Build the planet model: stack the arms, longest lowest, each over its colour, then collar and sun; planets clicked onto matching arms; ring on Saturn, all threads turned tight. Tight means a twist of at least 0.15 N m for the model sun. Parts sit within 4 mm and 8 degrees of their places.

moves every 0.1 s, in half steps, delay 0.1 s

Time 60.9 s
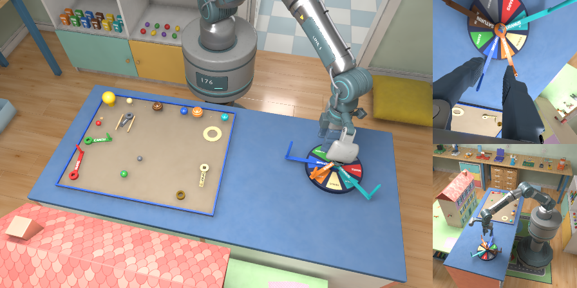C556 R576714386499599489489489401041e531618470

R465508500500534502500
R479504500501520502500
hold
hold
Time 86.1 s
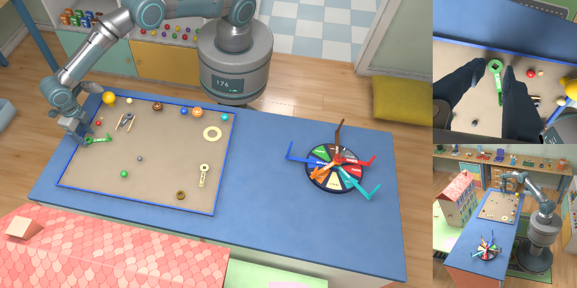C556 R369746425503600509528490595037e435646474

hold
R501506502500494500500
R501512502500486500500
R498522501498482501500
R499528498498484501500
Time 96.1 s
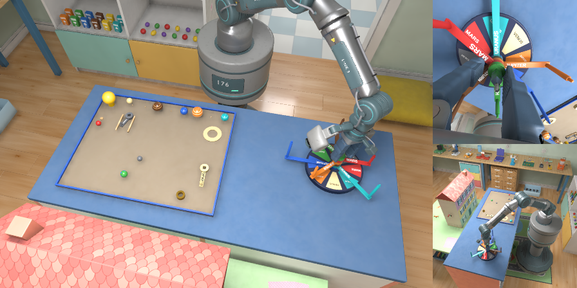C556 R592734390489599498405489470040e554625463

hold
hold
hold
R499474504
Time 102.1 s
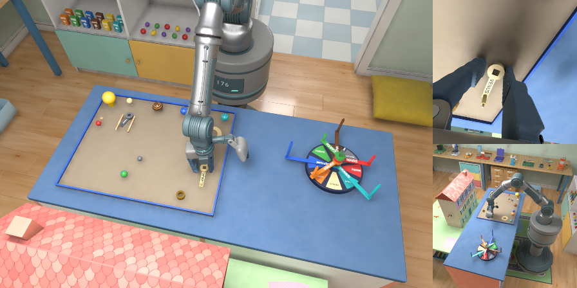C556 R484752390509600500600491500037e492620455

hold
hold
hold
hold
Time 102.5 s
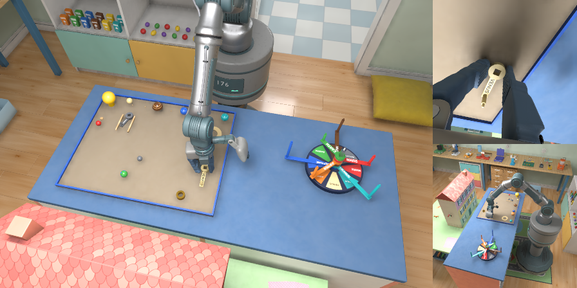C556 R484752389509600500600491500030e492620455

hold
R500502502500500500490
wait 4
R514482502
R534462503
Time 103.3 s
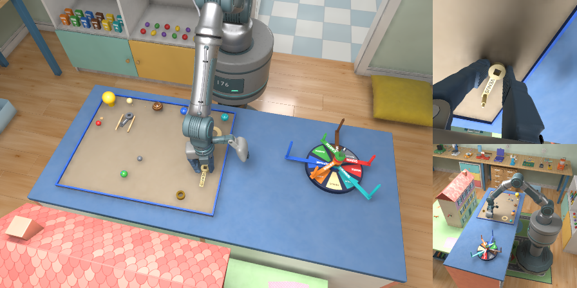C556 R484752389509600500600491500030e492621455

R564450503
R586456502
R602460502500502500500
R608464504
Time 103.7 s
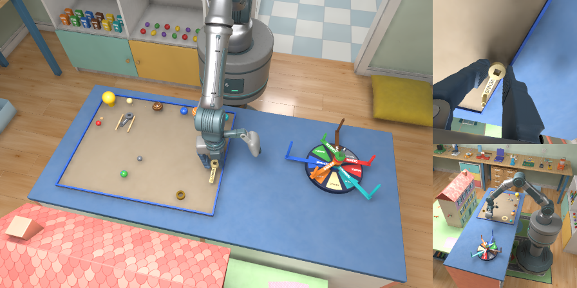C556 R496744390509600500600491500030e499615458

R610466503500502498500
R608466503500502498500
R608466503
R608464502500502498500
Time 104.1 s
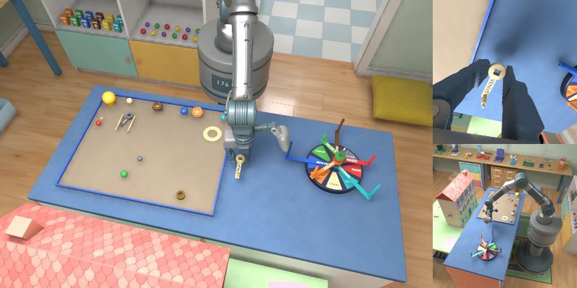C556 R518736390509600500600491498030e510610462

R608464504500502498500
R608464503
R608466503500502498500
R608466503
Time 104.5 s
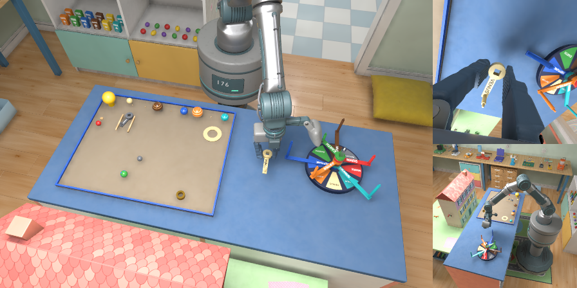C556 R540729390509600500600491497030e521608465

R608466502500502500500
R608464504
R606466503500502498500
R606466503500502498500
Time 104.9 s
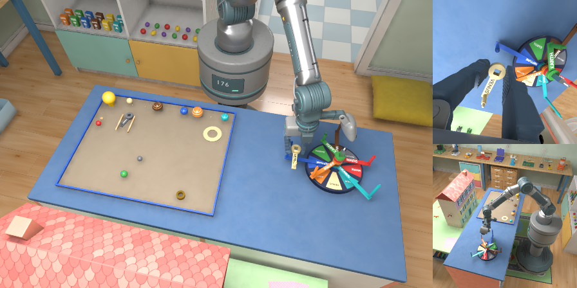C556 R563721390509600500600491495030e531608468

R606466503
R606466502500502498500
R600474503
R591488503
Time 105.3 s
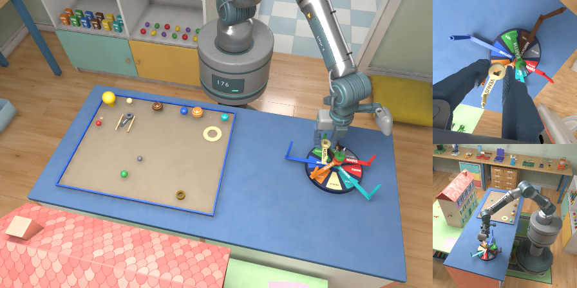C556 R585714391509600500599491494030e541611468

R565508505
R536520503498502500500
R512518501
hold
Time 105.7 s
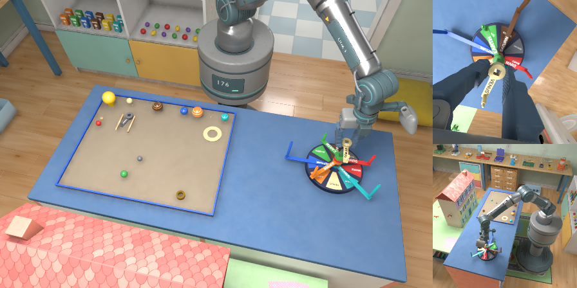C556 R599715391509600500599491493030e548616467

R498500502
hold
hold
hold
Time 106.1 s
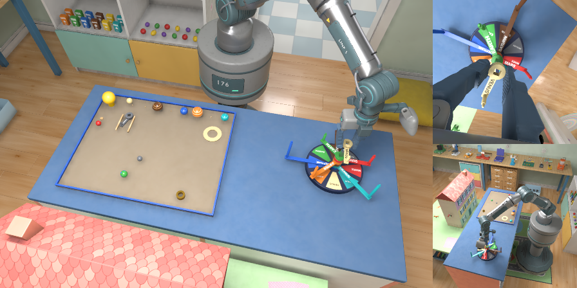C556 R600715391509600499599491493030e549616467

hold
hold
R496500502
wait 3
R498510500500496498500
R498520498500494496500
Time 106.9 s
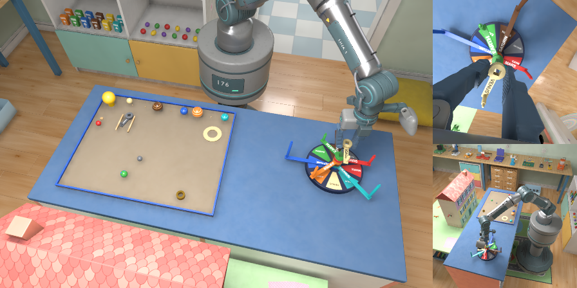C556 R600715391509600499599491493030e549616467

R498526498
R500524500500498498500
R500522502
R498522502
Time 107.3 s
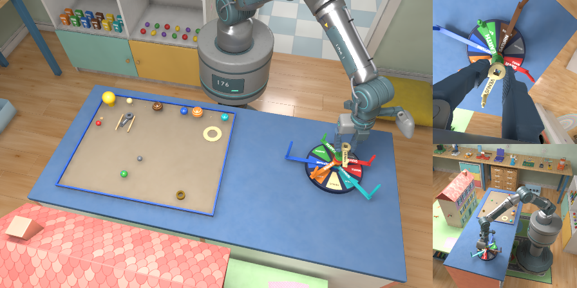C556 R600720390511599499599489496030e549618465

R498524504
R498526502
R498530502
R496534500
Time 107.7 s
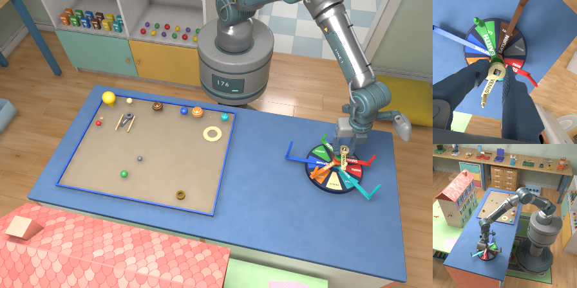C556 R600724390511599499599489496030e549619465

R496530500
R496522500
R496514500
hold
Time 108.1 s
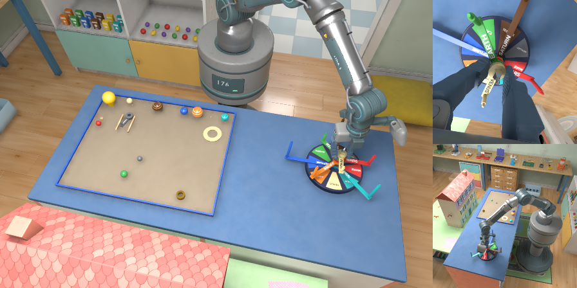C556 R600730391511599500599489496030e550622463

hold
R498500502
hold
hold
hold
R498500502
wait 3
R498500502500500500510
hold
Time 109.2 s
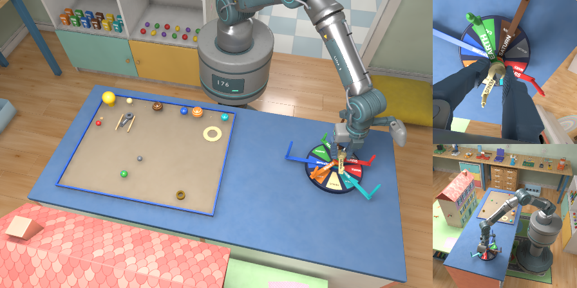C556 R600731391511599499599489496030e550622463

hold
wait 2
R498498502
R500496502
R502496502
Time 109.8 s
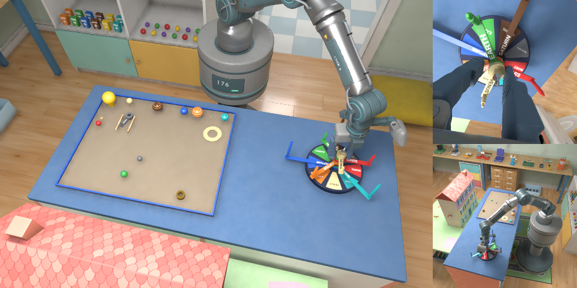C556 R600731390511599499599489496040e550622463

hold
hold
R498496502
R498472502
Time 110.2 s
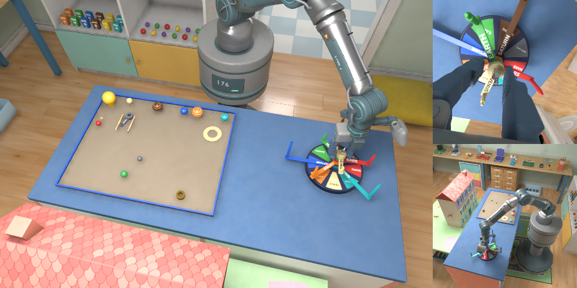C556 R601730390511599499599489496040e550622463

R496444502
R490416503500502500500
R476404508500506500500
R445422518500516500500
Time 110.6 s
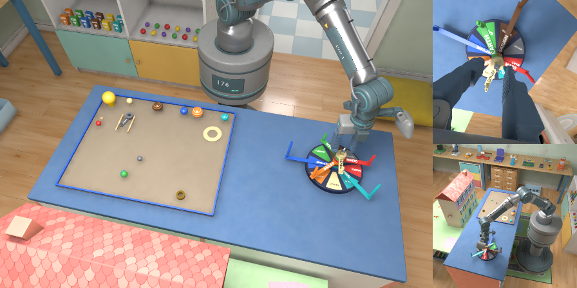C556 R599717391511599499599489495040e549618466

R412454527500524500500
R391490531500530500500
R388510531500532500500
R386522532502534502500
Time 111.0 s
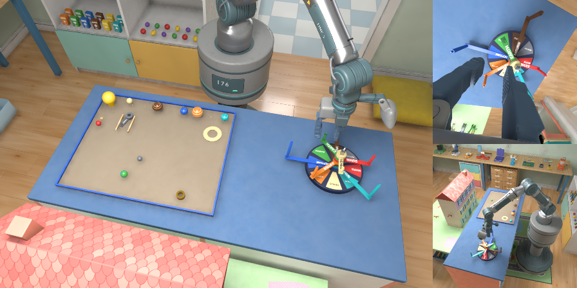C556 R582710396511599497597488478040e539606474

R387522533502532501500
R386522532501532502500
R388522532499532503500
R387522533501532502500
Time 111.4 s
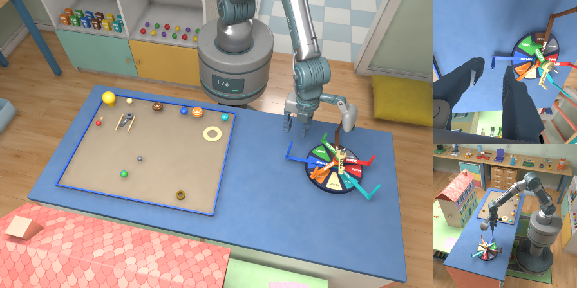C556 R558714402511599495589488455040e528598479

R388522534501532502500
R387522532501532502500
R388522533500534503500
R386522532500534503500
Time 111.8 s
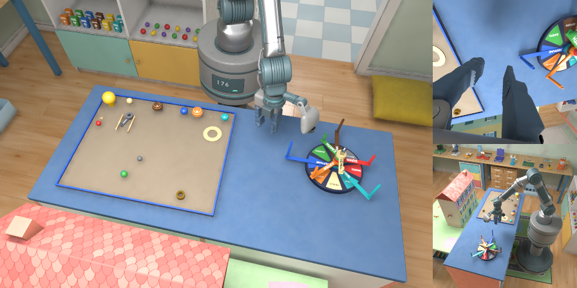C556 R535718408509599493576489436040e518594484

R387522532501532501500
R388522532501532501500
R386522532500532503500
R386522532500532503500
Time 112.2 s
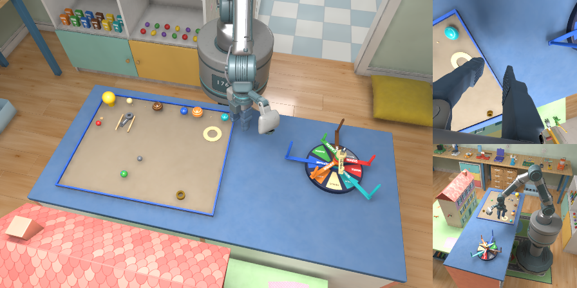C556 R512723414508599492559489420040e509592487

R386522530501532503500
R387522531501532503500
R388522531501532503500
R388522532501532503500
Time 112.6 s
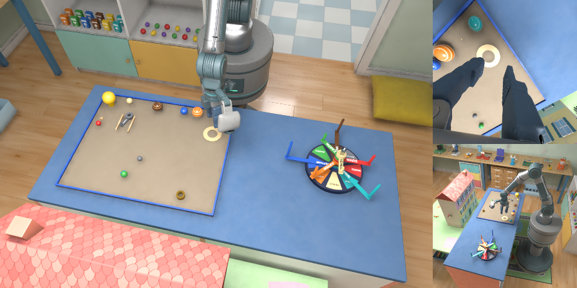C556 R489727421505599490539489409040e500592488

R386524531501532503500
R386524532501532502500
R386524530501532502500
R387522530500532502500
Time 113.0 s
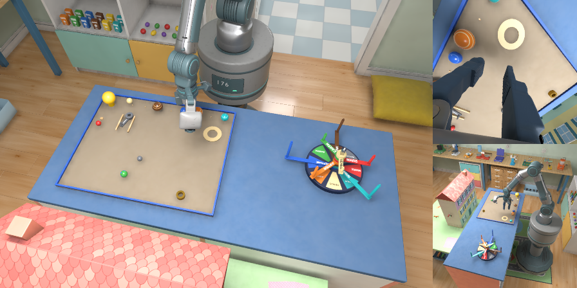C556 R465731427503599490517490402040e489593488

R387522530500532502500
R386522531500534502500
R386522531502534502500
R386522530502532502500
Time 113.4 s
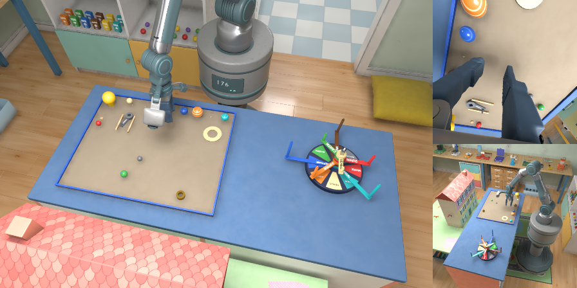C556 R439736434501599490490490401040e474598488

R387522531500532504500
R385524530501532504500
R388522530500532502500
R393522528501530502500
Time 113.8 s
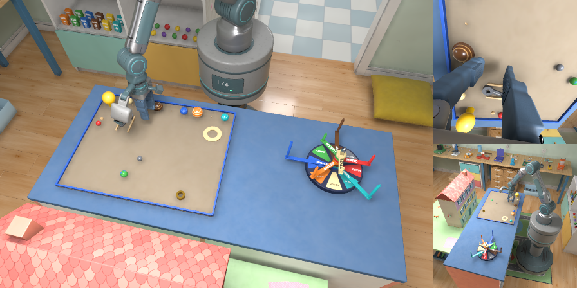C556 R419740440498600490471490405040e465602489

R405518526501526502500
R428516520501520502500
R449510513501514502500
R474506507501508502500
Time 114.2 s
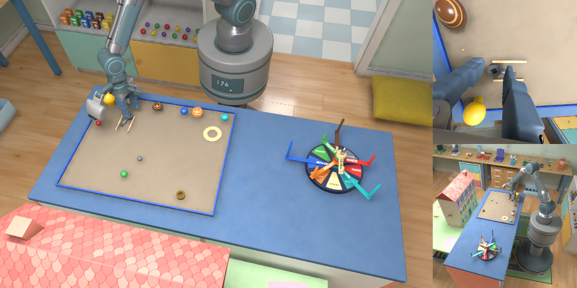C556 R401744445497600491455491411040e454609490

hold
hold
hold
hold
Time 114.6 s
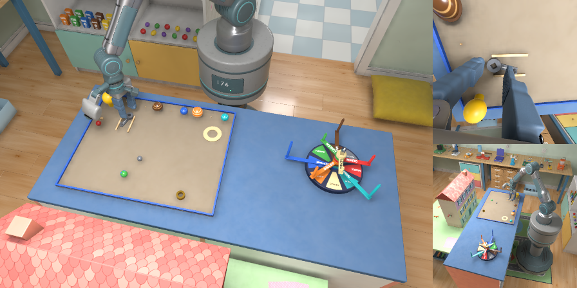C556 R399744445496600492453491412040e452610490

hold
hold
R504500500
hold
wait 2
